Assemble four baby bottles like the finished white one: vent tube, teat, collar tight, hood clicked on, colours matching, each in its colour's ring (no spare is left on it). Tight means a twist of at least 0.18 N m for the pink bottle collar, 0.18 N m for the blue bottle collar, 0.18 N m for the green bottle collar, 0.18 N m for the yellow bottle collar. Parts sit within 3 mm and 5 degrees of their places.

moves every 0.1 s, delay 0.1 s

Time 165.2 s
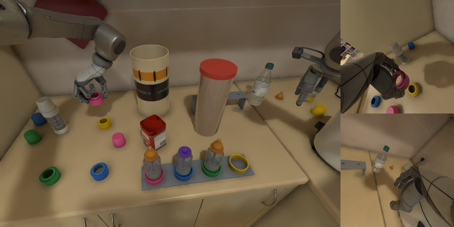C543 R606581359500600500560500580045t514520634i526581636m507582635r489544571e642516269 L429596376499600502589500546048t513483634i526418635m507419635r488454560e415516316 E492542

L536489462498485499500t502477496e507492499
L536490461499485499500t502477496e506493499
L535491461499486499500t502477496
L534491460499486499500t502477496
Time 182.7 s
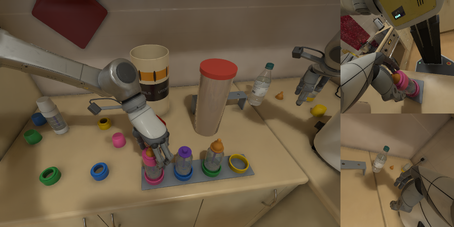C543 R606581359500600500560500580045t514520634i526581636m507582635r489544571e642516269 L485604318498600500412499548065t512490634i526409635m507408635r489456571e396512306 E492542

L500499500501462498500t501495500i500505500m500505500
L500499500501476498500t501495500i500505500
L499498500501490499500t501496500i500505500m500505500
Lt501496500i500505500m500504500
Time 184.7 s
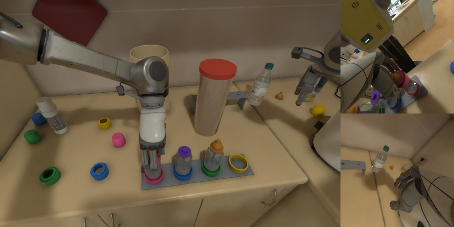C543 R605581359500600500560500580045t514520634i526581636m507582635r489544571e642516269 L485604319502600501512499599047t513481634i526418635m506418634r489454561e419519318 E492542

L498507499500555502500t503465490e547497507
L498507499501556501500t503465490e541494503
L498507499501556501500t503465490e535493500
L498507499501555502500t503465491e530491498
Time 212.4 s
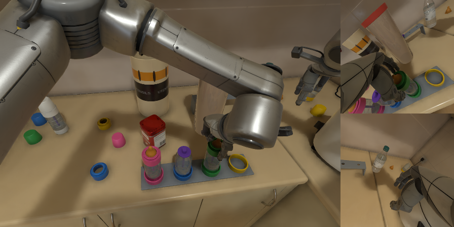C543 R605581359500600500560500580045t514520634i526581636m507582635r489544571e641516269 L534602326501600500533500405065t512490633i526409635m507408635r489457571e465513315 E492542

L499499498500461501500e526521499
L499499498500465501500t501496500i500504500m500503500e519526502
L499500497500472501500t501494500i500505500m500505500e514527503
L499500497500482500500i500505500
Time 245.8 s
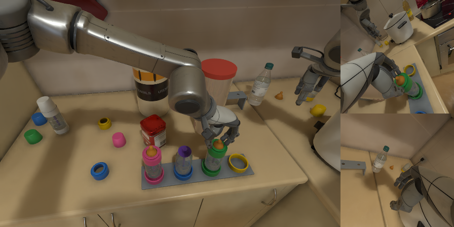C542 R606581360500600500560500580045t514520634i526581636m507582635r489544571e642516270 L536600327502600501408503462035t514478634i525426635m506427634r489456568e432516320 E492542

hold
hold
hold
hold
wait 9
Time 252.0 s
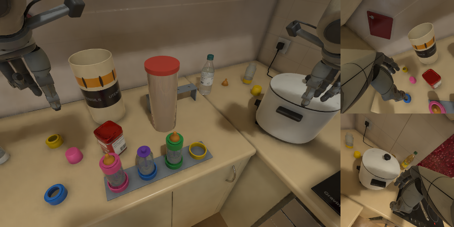C543 R594566338500600500592500540049t513518634i526583636m507584635r489544571e638508274 L435551320500600500577500436063t512489634i526409636m507409635r489457571e385475259 E492542

B496498421
B496498421
B496498422
B496498425
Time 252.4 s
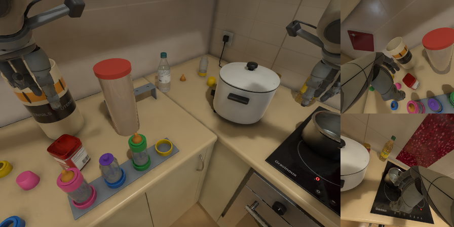C543 R594566338500600500592500540049t513518634i526583636m507584635r489544571e638508274 L435551320500600500577500436063t512489634i526409636m507409635r489457571e385475259 E492542

B496499429
B496499433
B496498439
B497498446
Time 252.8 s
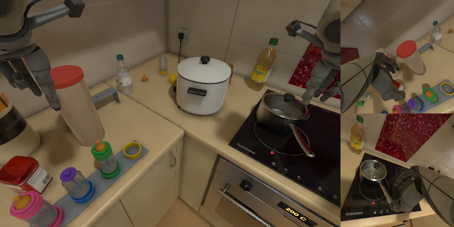C543 R594566338500600500592500540049t513518634i526583636m507584635r489544571e638508274 L435551320500600500577500436063t512489634i526409636m507409635r489457571e385475259 E492542

B498499454
B498500464
B498500473
B499499483
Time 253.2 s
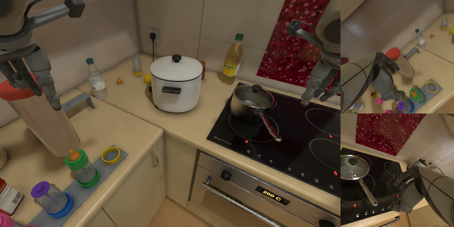C543 R594566338500600500592500540049t513518634i526583636m507584635r489544571e637508274 L435551320500600500577500436063t512489634i526409636m507409635r489457571e384475259 E492542

B500500493
B502500494
B504500486
B507499476
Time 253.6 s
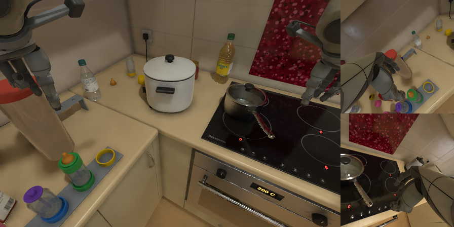C542 R594566338500600500592500540049t513518634i526583636m507584635r489544571e638508274 L435551320500600500577500436063t512489634i526409636m507409635r489457571e385475259 E492542

B511499466
L501499499 B514499457
B516498448
B518498441
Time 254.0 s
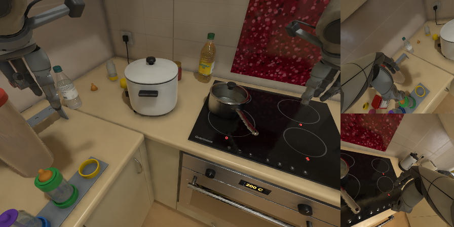C543 R594566338500600500592500540049t513518634i526583636m507584635r489544571e638508274 L435551320500600500577500436063t512489634i526409636m507409635r489457571e385475259 E492542

B519498435
B521497429
B522497425
B523497422
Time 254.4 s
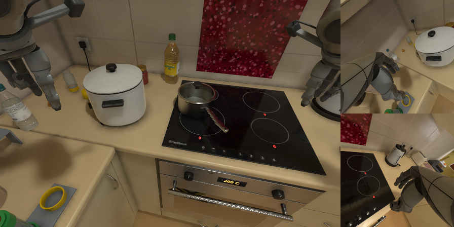C543 R594566338500600500592500540049t513518634i526583636m507584635r489544571e638508274 L435551320500600500577500436063t512489634i526409636m507409635r489457571e385475259 E492542

B524497421
B524497421
B523497423
B522497426
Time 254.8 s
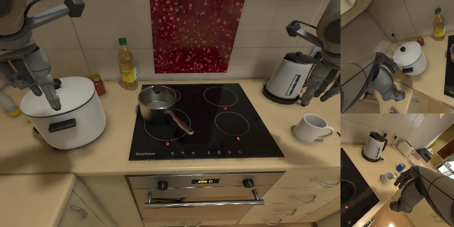C543 R594566338500600500592500540049t513518634i526583636m507584635r489544571e638508273 L435551320500600500577500436063t512489634i526409636m507409635r489457571e385475258 E492542

B521497430
B519498436
B517498443
B515498450
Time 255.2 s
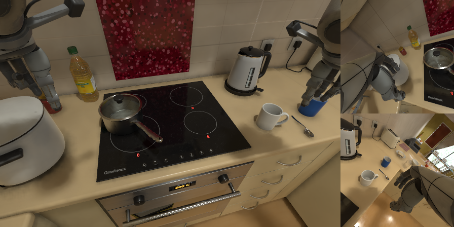C543 R594566337500600500592500540049t513518634i526583636m507584635r489544571e638508273 L435551320500600500577500436063t512489634i526409636m507409635r489457571e385475258 E492542

B512499459
B509500468
B507500478
B504499488
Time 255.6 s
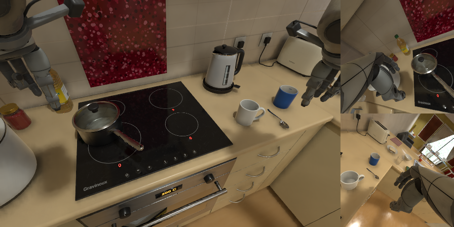C543 R594566337500600500592500540049t513518634i526583636m507584635r489544571e637508273 L435551319500600500577500436063t512489634i526409636m507409635r489457571e384475258 E492542

hold
hold
hold
hold
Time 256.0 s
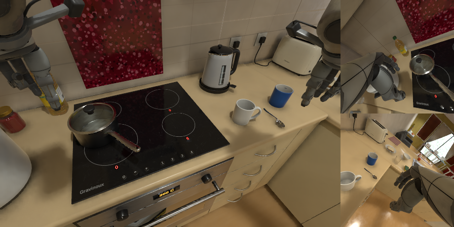C543 R594566338500600500592500540049t513518634i526583636m507584635r489544571e638508274 L435551320500600500577500436063t512489634i526409636m507409635r489457571e385475259 E492542

hold
hold
hold
hold
E501500
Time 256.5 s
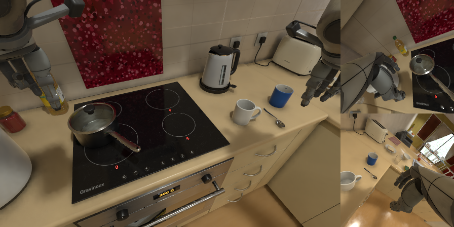C543 R594566338500600500592500540049t513518634i526583636m507584635r489544571e638508274 L435551320500600500577500436063t512489634i526409636m507409635r489457571e385475259 E492542

E514500
E539500
E571500
E602500
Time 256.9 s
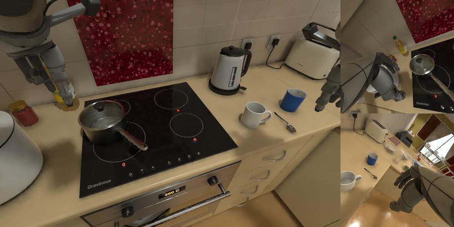C543 R608566324500600500596500527049t513518634i526583636m507584635r489544571e643508254 L448551328500600500567500426063t512489634i526409636m507409635r489457571e390475274 E500542

E627500
E644500
E651500
E649500
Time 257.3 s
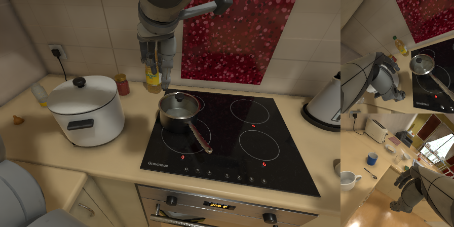C542 R643566247500600500595500468049t513518634i526583636m507584635r489544571e633508170 L513551339500600500515500401063t512489634i526409636m507409635r489457571e434475328 E534542

E637500
E615500
E586500
E552500
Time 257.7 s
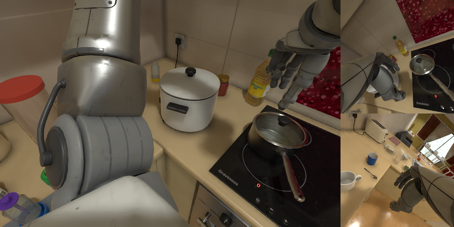C542 R632566171500600500565500424049t513518634i526583636m507584635r489544571e584508110 L568551317500600500462500408063t512489634i526409636m507409635r489457571e494475347 E565542

hold
hold
hold
hold
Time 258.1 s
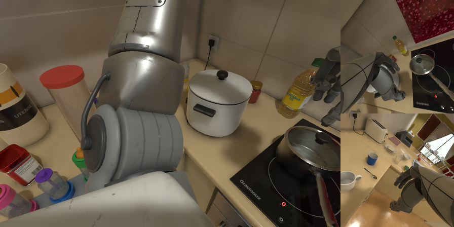C542 R626566159500600500558500419049t513518634i526583636m507584635r489544571e573508103 L575551310500600500454500411063t512489634i526409636m507409635r489457571e505475347 E570542

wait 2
L496494506500497500500t500498500i500501500m500502500
L492490513500493500500t501495500i500504500m500505500
L486491524500490500500m500505500
L482494535500489500500t501495500i500505500m500505500
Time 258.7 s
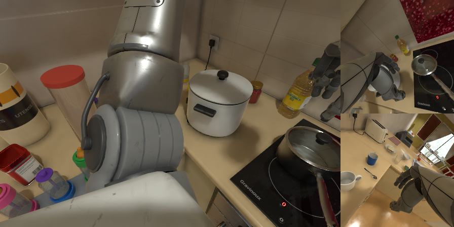C542 R626566159500600500558500419049t513518634i526583636m507584635r489544571e573508103 L573549314500600500460500408058t513486634i526412636m507412636r489457571e500476350 E570542

L480497544500488500500t501496500i500505500m500505500e473515519
L479500549500487500500t501496500i500505500e471518520
L479502550500487500500t500494499i500504499m500504499r500500499e472522521
L480503550501487500500t500501500i500501500m500501500r500500501e474524519
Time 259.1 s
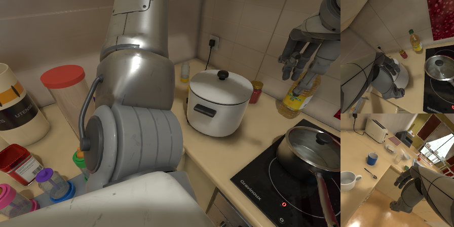C542 R626566159500600500558500419049t513518634i526583636m507584635r489544571e573508103 L565548333501600499478499403047t513481634i526418636m507418635r489457571e487485359 E570542

L480505550501487500500t500500501r500500501e477529520
L480507550501488501500r500500501e478532520
L480508550501488501500t500499500
L479508550501488500500
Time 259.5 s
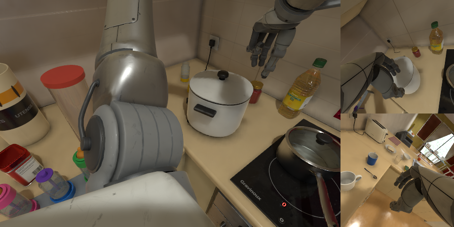C542 R626566159500600500558500419049t513518634i526583636m507584635r489544571e573508103 L557551355500600499496499400046t513480635i526418636m507419635r489457572e476499368 E570542

L479509549502488500500
L479510549502489500500
L479510548501489501500
L479511548501488501500
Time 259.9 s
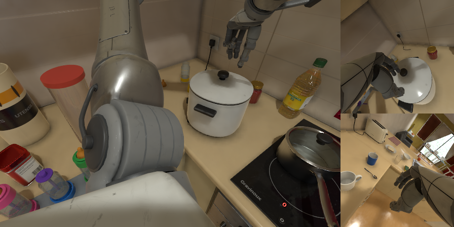C542 R626566159500600500558500419049t513518634i526583636m507584635r489544571e573508103 L548555377501600499514499401045t514480634i526418636m507419635r489457572e466511371 E570542

L478512548501488500500
L477513547501489500500
L476513547502489500500
L476514546502488500500
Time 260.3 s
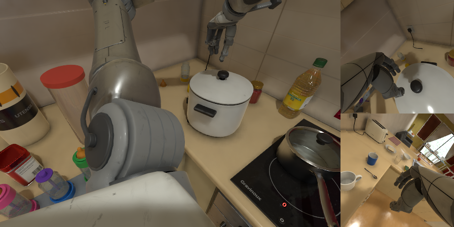C542 R626566159500600500558500419049t513518634i526583636m507584635r489544571e573508102 L539561398500600499531499405045t514480634i526418636m507419635r489457572e459519372 E570542

L476515545501488500500
L475516545501488500500
L474516544502488500500
L473517543502489500500
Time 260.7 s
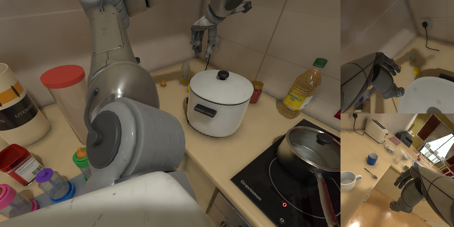C542 R626566159500600500558500419049t513518634i526583636m507584635r489544571e573508102 L528568418501600499547499412045t514480634i526418636m507419635r489457572e456523372 E570542

L472519541501489500500
L471520540501488500500
L471521539502488500500
L471523538502488500500
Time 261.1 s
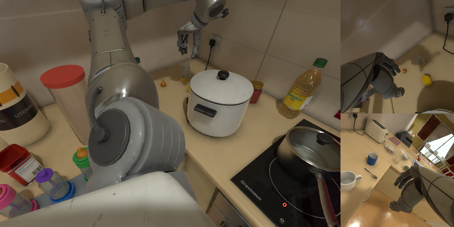C542 R626566159500600500558500419049t513518634i526583636m507584635r489544571e573508102 L516577436500600499562499422045t514480634i526418636m507419635r489457572e457523373 E570542

L470524536501488500500
L469526533501489500500
L469529531502489500500
L469532529502489500500e519504507
